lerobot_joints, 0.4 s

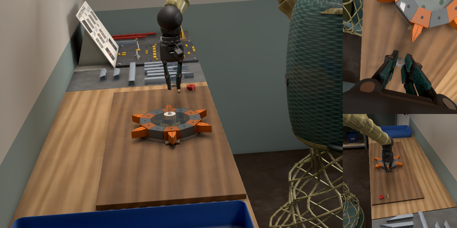R joints 147 19 34 123 -47 -48 -38, 585 -77 117, 0 -1 -100, 99 11 0, 19. Torso joints 554. Camera 440 1735 704, 8 -93 -36, -100 -6 -6
{"j1.pos": 147.2, "j2.pos": 19.4, "j3.pos": 34.3, "j4.pos": 122.9, "j5.pos": -47.3, "j6.pos": -48.1, "j7.pos": -37.6, "grip.pos": 17, "t1.pos": 554.3}

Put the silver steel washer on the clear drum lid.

{"j1.pos": 143.5, "j2.pos": 8.9, "j3.pos": 42.2, "j4.pos": 116.6, "j5.pos": -42.3, "j6.pos": -47.6, "j7.pos": -32.0, "grip.pos": 12, "t1.pos": 554.3}
